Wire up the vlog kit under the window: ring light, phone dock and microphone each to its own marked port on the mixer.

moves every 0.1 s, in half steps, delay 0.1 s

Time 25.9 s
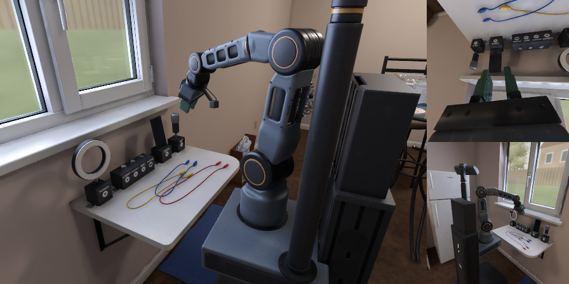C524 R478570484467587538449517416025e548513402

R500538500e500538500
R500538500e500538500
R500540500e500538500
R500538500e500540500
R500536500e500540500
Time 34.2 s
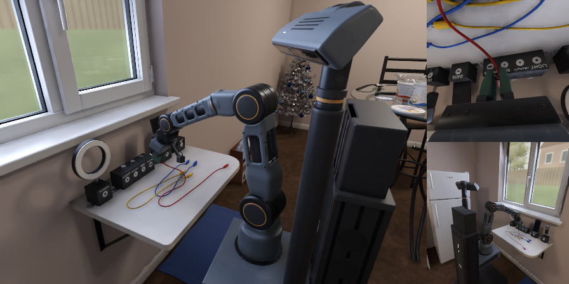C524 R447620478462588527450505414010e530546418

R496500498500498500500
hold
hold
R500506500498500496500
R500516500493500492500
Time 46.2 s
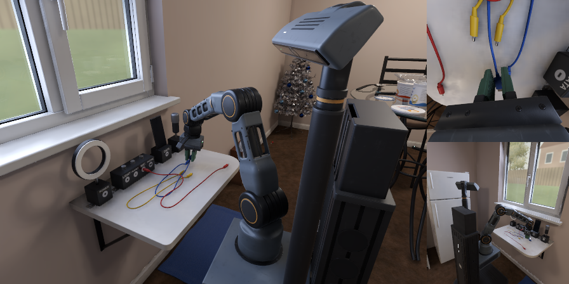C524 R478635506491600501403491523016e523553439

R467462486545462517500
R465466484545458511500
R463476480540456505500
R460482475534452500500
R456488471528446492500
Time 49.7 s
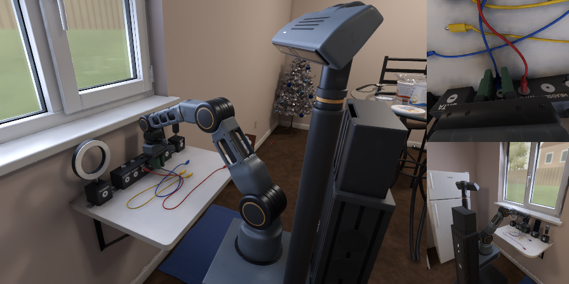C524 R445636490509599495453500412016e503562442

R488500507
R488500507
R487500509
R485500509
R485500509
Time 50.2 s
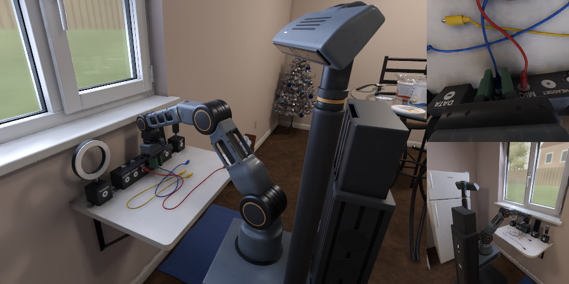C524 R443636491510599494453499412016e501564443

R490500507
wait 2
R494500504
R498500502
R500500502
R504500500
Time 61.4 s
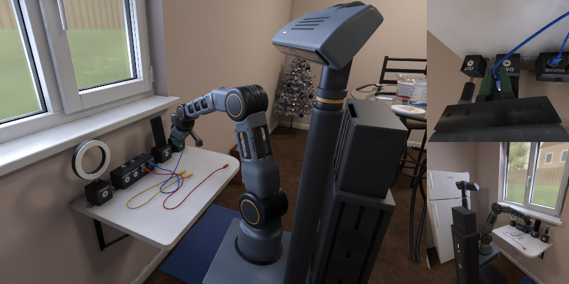C524 R463620515471587539449521416012e526549431

hold
hold
R500504500498500498500
R500510500494500494500
R500516500487500489500
R500520498483500485500
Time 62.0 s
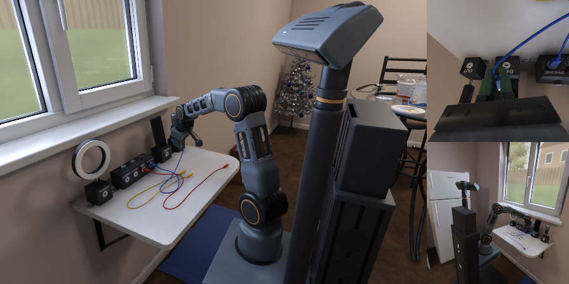C524 R463621515473590536450519415012e525550432

R500526498479500481500
R500530498475500480500
R500532498473500480500
R500530496472500478500
R498528498475502480500
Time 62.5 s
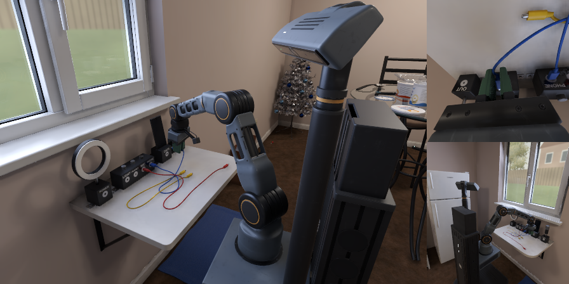C524 R463629514491599514453508412012e518555441

R496528500479502483500
R490524503485500487500
R486518507489500491500
R485512509494500494500
R483508509
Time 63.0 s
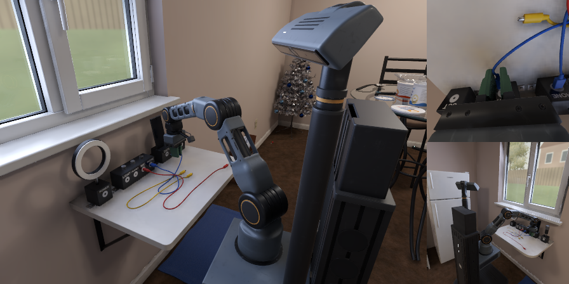C524 R461635515504600498453500412012e510564451

R482504507
R486502507
R486500507
R486500507
R486500507
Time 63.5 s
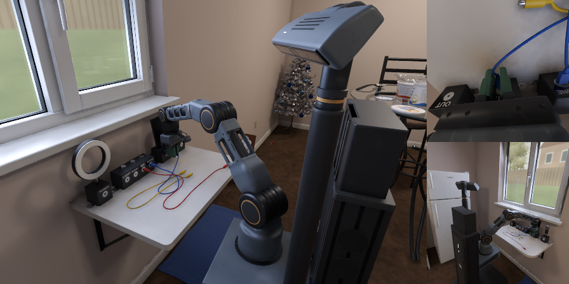C524 R457636517505600497453500412012e506568454

R485500509
R485500509
hold
hold
R494500504
R498500502
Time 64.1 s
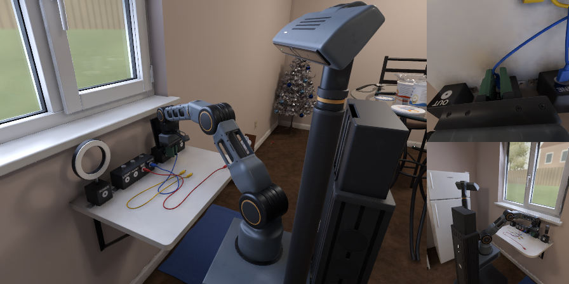C524 R456636517506600496453499412012e505569455

R502500502
R504500500
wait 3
R504498500500500500512
hold
hold
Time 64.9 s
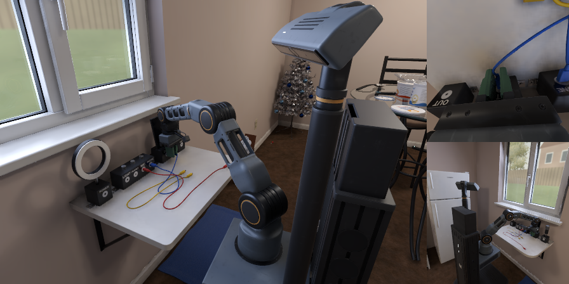C524 R456636517504600497453500412012e506568454

hold
hold
hold
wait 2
R500494498
R502486498
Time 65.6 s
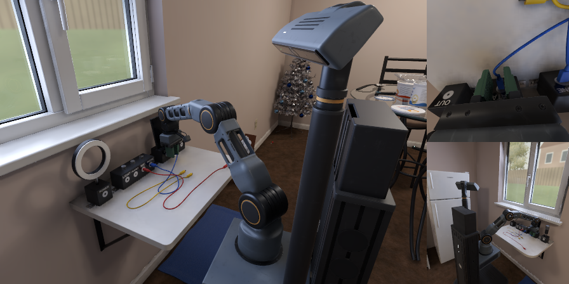C524 R457636517504600497453500412024e506568454

R506474496502502502500
R508466493506508504500
R509468489513518511500
R507474486519526519500
R509480479524534526500
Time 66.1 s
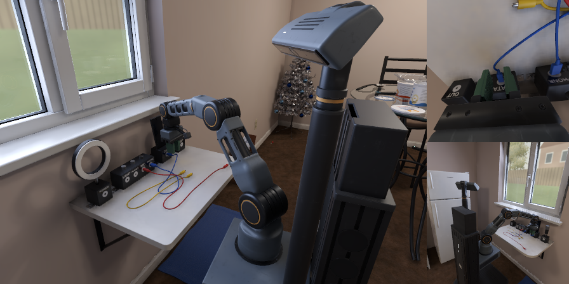C524 R458629516500600503447502415024e510563450

R508486475526542534500
R510488475525544538500
R510490473521544539500
R510492469510546535500
R514492467502548534500
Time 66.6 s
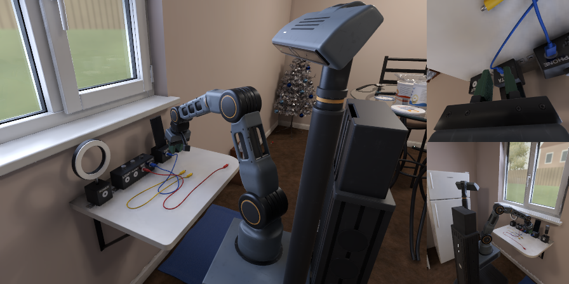C524 R460625510478593528420499439024e523550433

R518494465492552531500
R517498461484554529500
R517502459480554527500
R519504457478554524500
R521508457475554520500
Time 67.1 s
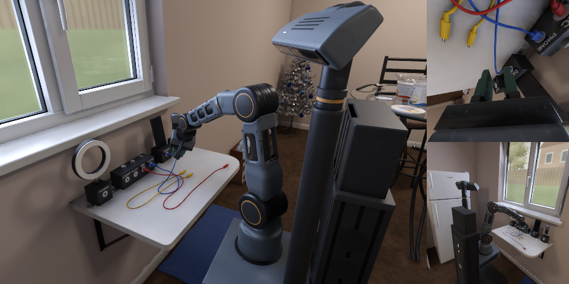C524 R465624500467586538405471485024e532546421

R521512457473554518500
R519514461473552516500
R516512465475544512500
R510510475480532507500
R507506486488520503500
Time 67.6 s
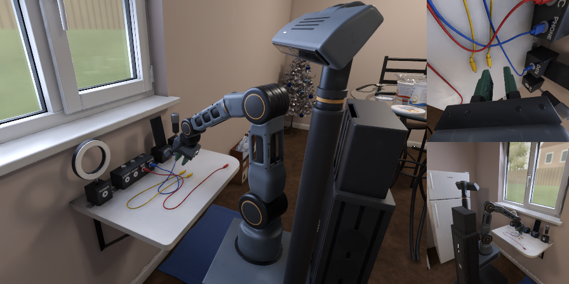C524 R471627487470590532421458544024e537545415

R503504492494510500500
hold
hold
hold
R500504502498500496500
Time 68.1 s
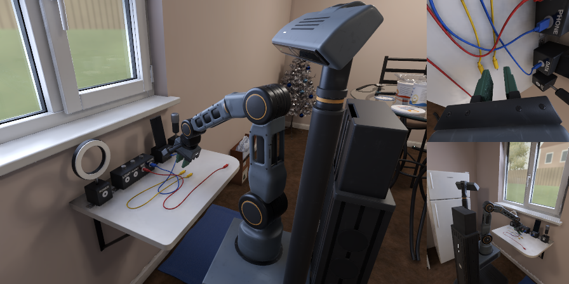C524 R471628485472591530426460554024e537545415

R498508504497500492500
R496516506495500486500
R495522508491500479500
R493528511488500473500
R493532511488500471500
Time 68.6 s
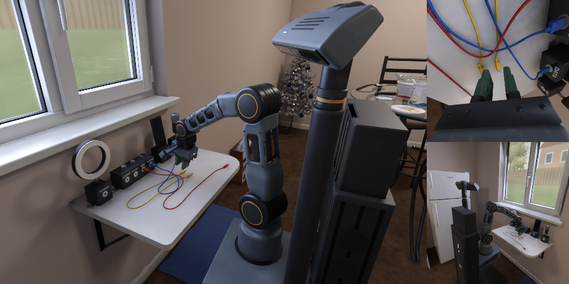C524 R471632487485596525421473556024e532546420

R495532510488502471500
R495530510490502475500
R494528506493500480500
R496526504493500486500
R500520502495500492500
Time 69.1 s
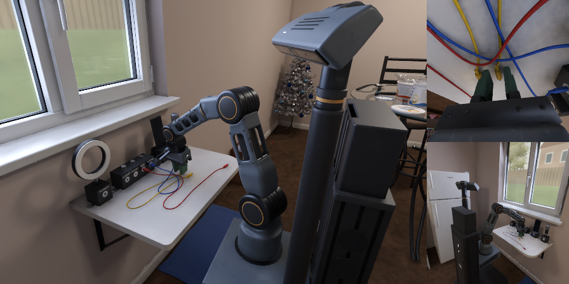C524 R469641489508599515418498558024e520551430

R500516502
R500510500
R500506500
R500502500
hold
R500502500500500500476
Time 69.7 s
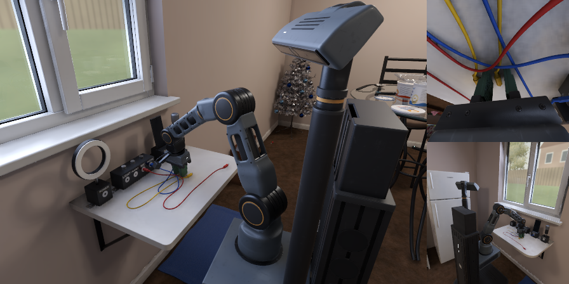C524 R469644489510599514418500558024e517552433

hold
hold
hold
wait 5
R500496500
R500488500
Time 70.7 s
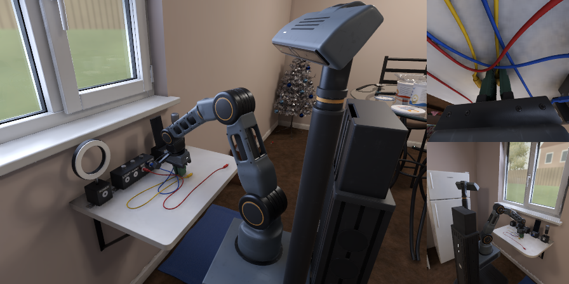C524 R469644489510599514418500558010e517552433

R498474498502498502500
R494466496502494504500
R487460491503484510500
R479458485505472516500
R470458478512462523500
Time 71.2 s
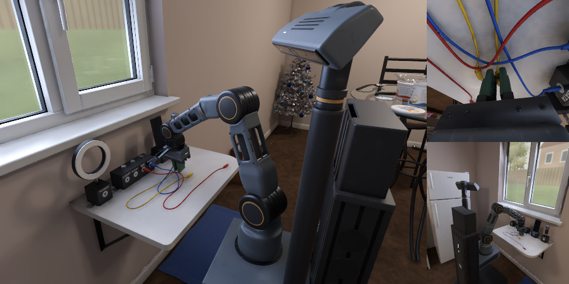C524 R468638489507599515416497555010e521550429

R464462472516456529500
R462464470518450529500
R462466468522448525500
R460474467521450517500
R457480463523448509500
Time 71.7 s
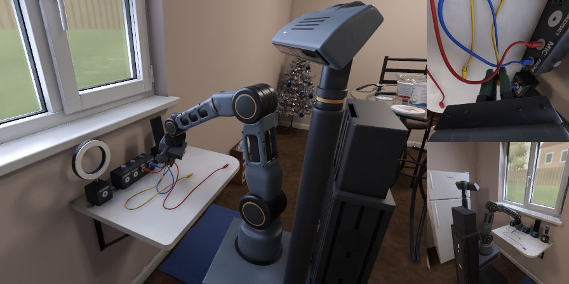C524 R458626481473593526405469510010e531546419

R457490461522444503500
R459496459522444497500
R457498459522444493500
R457496457521444491500
R459492457519444489500
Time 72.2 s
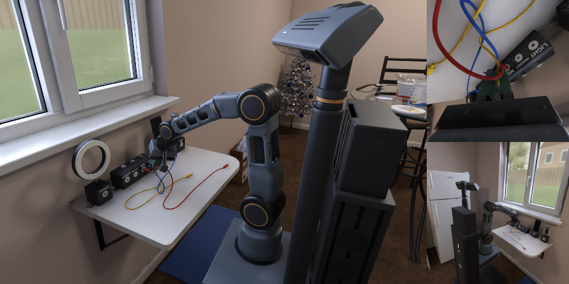C524 R446623470458587527415473454010e532546416

R461490458519444487500
R463488462517450487500
R468488466513458489500
R478492475509470491500
R487496487506480496500
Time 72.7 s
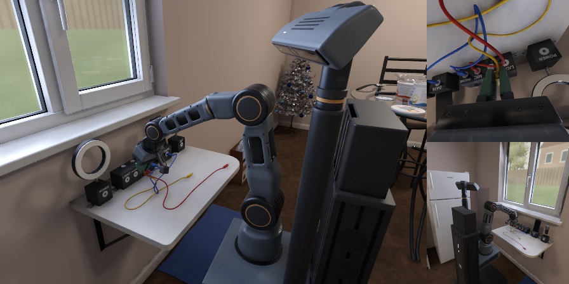C524 R435621459456588520446492416010e529546417

R494498494
R498498498500498500500
hold
hold
hold
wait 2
